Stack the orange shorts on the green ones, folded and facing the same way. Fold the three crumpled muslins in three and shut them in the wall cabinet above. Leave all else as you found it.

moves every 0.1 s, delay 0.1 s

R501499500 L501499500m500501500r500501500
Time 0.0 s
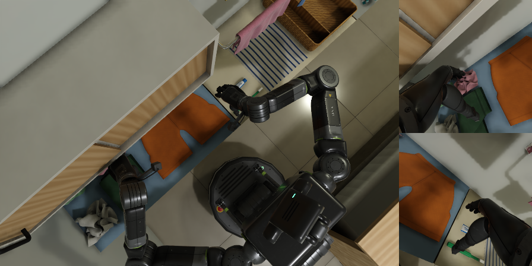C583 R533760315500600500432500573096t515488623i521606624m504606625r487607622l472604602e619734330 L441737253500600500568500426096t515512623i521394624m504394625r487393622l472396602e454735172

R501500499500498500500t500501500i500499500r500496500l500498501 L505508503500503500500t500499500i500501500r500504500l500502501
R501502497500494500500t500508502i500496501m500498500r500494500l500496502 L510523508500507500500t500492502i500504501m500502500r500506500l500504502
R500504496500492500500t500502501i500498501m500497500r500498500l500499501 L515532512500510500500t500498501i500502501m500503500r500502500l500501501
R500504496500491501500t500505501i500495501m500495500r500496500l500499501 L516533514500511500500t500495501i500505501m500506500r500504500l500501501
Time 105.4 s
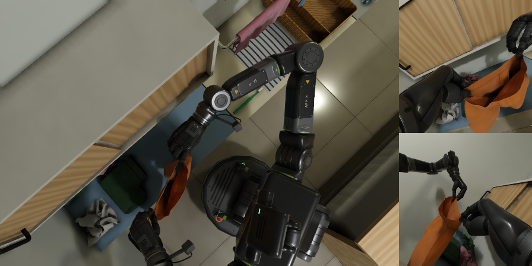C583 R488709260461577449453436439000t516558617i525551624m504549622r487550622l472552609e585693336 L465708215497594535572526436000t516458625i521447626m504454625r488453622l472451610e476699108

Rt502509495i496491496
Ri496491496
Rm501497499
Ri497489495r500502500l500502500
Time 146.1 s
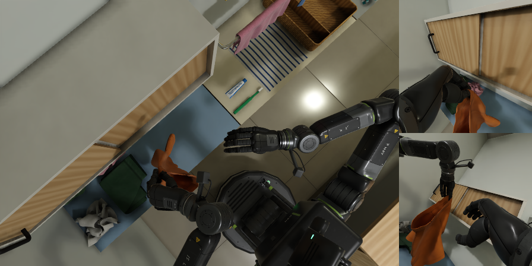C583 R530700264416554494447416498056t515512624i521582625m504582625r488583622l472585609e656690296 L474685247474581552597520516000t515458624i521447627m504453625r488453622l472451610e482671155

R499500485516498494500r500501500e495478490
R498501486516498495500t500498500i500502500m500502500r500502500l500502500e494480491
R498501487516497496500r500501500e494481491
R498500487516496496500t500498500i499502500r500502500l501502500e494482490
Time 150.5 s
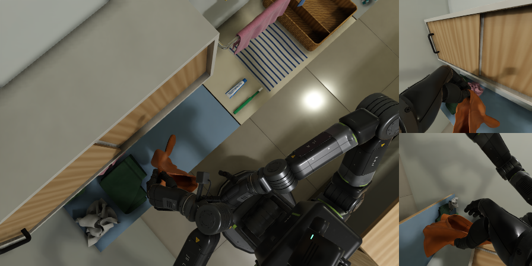C583 R517707236436570531456500410074t515502624i521592625m503592625r487592622l472594608e622662283 L474685247474581553597520516000t515458624i521447627m504453625r488453622l472451610e482671155

hold
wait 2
R496502494t500497500i500503500m501503500r500503500l500502499e492500499
R491505488i500502500m501502500r500502500e484499498
R489507485t500495500i500505500m500505500r500505500l500505498
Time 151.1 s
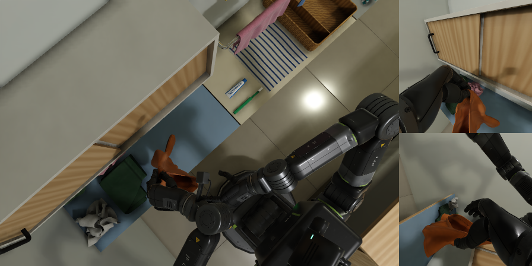C583 R516707235436570531456500410076t515501624i521592626m504592625r487593622l472594608e621662283 L474685247474581552597520516000t515458624i521447627m504453625r488453622l472451610e482671155

R490506486t500498500i500502500m500502500r500502500l500504498
R491507489t500495500i500505500m500506500r500506500l500506497e485498495
R493507491t500498500i500502500m500503500r500503500l500502499e485503500
R494508493t500495500i500504500m500505500r500505500l500503498
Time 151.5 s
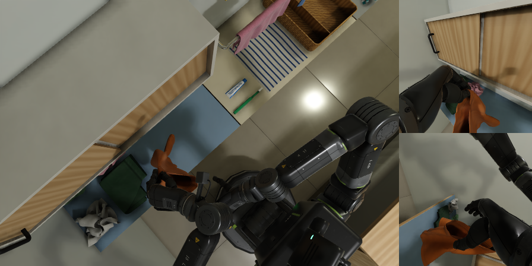C583 R511710230436570531456500410084t515497624i521596626m504596625r487597622l472597606e613660280 L474685247474581553597520516000t515458624i521447627m504454625r488453622l472451610e482671155

R495508495i500503500l500502499
R494509498
R493509501i500501500m500501500l500500501
R492510504l500501500
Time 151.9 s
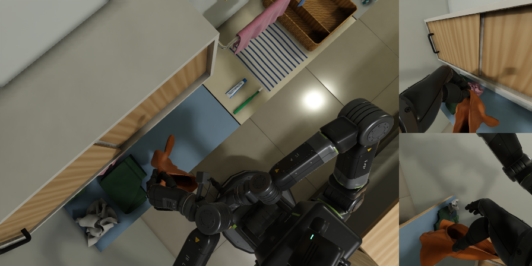C583 R508714227436570531456500410095t515492624i521602625m504602625r487602622l472601604e609660279 L474685247474581552597520516000t515458624i521447627m504454625r488453622l472451610e482671155

R490510506
R490510508
R490510507t500499500m500501500r500501500
R491509506
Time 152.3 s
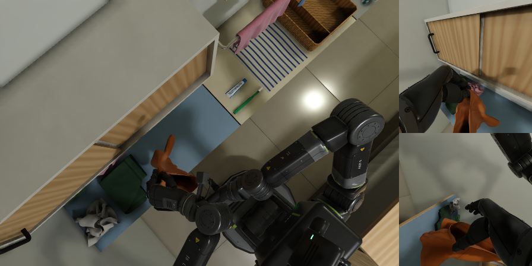C583 R503719230436570531456500410096t515492624i521603625m504602625r487602622l472602604e605663280 L474685247474581553597520516000t515458624i521447626m504454625r488453622l472451610e482671155

R492509505e492503500
R493508504e493502499
R494508503e493503500
R494508504e493504501
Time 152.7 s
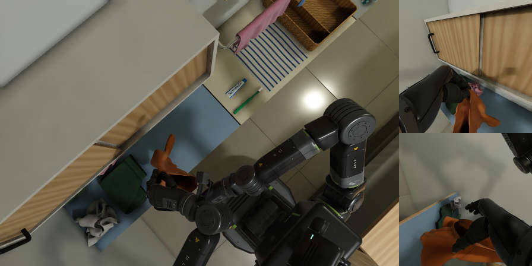C583 R499724232436570531456500410096t515491624i521603625m504603625r487603622l472602604e601664280 L474685247474581553597520516000t515458624i521447626m504454625r488453622l472451610e482671155

R494507504
R494506503
R494506503
R495506503
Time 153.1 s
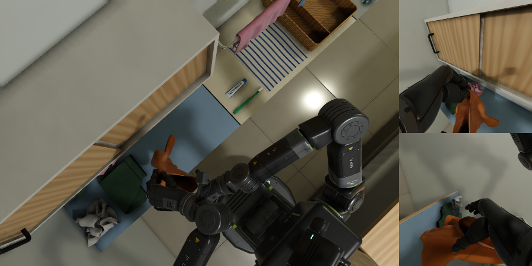C583 R496727234436570531456500410096t515491624i521603625m504603625r487603622l472602604e598666281 L474685247474581553597520516000t515458624i521447626m504454625r488453622l472451610e482671155

R496505502
R498502501
hold
hold
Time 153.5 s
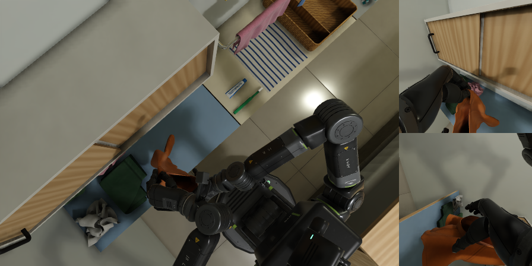C583 R494730235436570531456500410096t515491624i521603625m504603625r487603622l472602604e596667281 L474685247474581553597520516000t515458624i521447626m504454625r488453622l472451610e482671155

hold
hold
hold
R502499500
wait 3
R502498501t500506501i500497500m500495500r500496500l500498501
R502498503
R502497503i500496500m500495500r500496500
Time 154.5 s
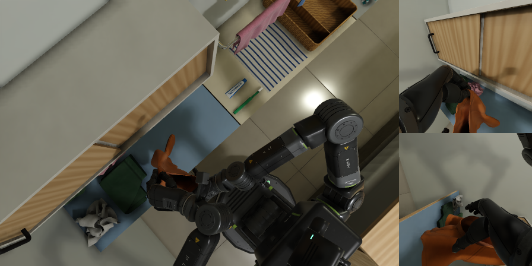C583 R494729235436570531456500410095t514492624i521601626m504602625r487602622l472601604e596668281 L474685247474581553597520516000t515458624i521447626m504454625r488453622l472451610e482671155

R502498503i500496500m500495500r500496500
Ri500496500m500495500r500496500
R501499501t500499500i500496500m500495500r500496500l500502499
Rt500495499i500496500m500495500r500496500l500503498
